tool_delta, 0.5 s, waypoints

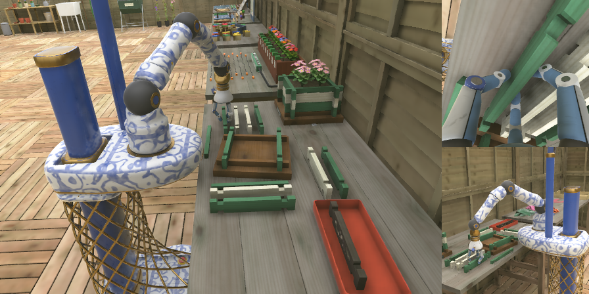R -14 630 1396, 0 100 -1, 100 0 4, 38, tips 0 -17 148, 28 16 147, -28 16 147. Base. Camera 661, -3 49 87, 100 5 0

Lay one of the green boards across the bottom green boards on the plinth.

R500500500500500500475t500519493i490491498m509492498 B500500500
